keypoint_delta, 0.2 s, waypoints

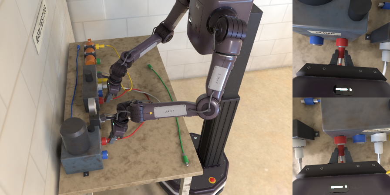R -230 1032 1103, -39 92 -6, -18 -1 98, 18. L -181 1032 817, -40 92 -7, -16 1 99, 18. Base. Camera 1088, -1 68 73, 100 1 0

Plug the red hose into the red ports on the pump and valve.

R498501500492498514499499478 L499501498498498484492499520 B502500499
